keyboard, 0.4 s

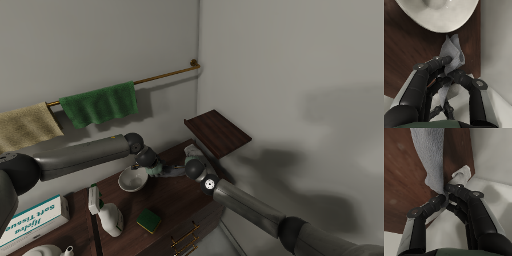R 3 692 482, -4 77 63, -11 -63 77, 4, tips 0 -13 144, 23 3 145, 0 8 147, -23 1 144. L -168 690 455, 3 92 38, -13 -38 92, 3, tips 0 9 143, 23 -2 145, 0 -11 148, -23 2 145. Base. Head -8 42. Camera 807, 0 67 74, 100 0 0

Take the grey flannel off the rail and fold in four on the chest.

R> d3 f18 s21 k3 q1 j1 x4 L> d2 f17 s21 k2 x2
